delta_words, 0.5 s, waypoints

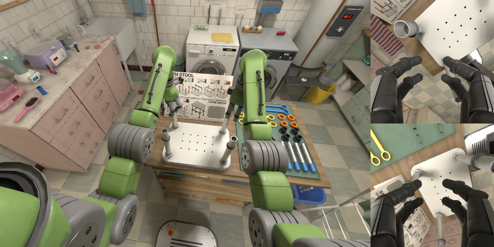R 224 527 466, 0 100 0, -47 0 -88, 34, tips 19 -25 146, 18 25 147, -18 25 147, -18 -25 147. L -74 530 498, 0 100 0, 69 0 -73, 35, tips 18 26 147, 18 -25 147, -18 -25 147, -18 25 147. Base. Head 8 52. Camera 809, 0 79 61, 100 0 0

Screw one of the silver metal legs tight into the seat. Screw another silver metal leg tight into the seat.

R left 2 down 7 near 14 ccw 45 open 1t499500500i500500499m500501500r500500500 L left 1 down 5 near 9 ccw 26 close 1i500500500m500500500r500500500
